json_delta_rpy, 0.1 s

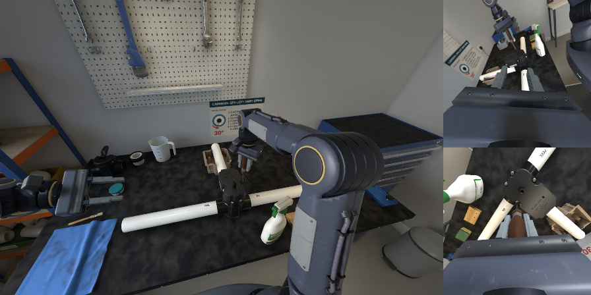R 498 -221 283, 1 0 -100, 76 65 0, 27. L 404 210 374, 14 -94 -30, -88 3 -48, 42. Base. Camera 55 -18 744, 78 -18 -60, -23 -97 0

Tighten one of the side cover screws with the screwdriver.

{"right": {"position": {"x": 0.0, "y": 0.5, "z": -0.1}, "rotation": {"roll": 0.0, "pitch": 0.0, "yaw": -12.7}, "grip": 0.00}}
